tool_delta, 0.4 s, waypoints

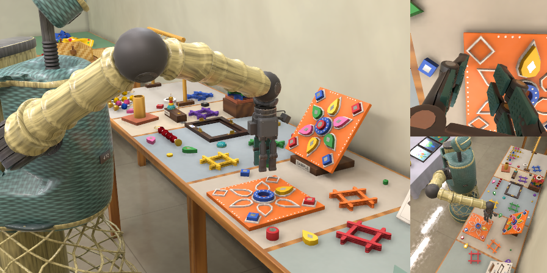R 159 611 1468, 0 100 0, 20 0 -98, 40. Base. Camera 1487, -1 34 94, 100 3 0

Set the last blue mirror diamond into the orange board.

R477412515500499532500 B500500500
